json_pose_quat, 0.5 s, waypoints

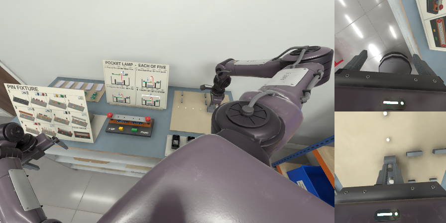R 234 -652 50, 0 -1 -100, 55 -84 0, 12. L 621 128 106, 0 0 -100, 0 -100 0, 110. Base. Head -49 52. Camera 104 -61 679, 40 -47 -79, -76 -65 0
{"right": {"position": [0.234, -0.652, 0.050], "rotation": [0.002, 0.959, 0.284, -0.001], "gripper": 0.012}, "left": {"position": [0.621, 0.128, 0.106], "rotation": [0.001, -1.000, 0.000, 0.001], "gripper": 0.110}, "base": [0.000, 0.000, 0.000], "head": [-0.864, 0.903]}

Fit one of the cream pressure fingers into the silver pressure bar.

{"right": {"position": [0.235, -0.649, 0.101], "gripper": 0.000}, "left": {"rotation": [0.000, -1.000, 0.000, 0.000]}}
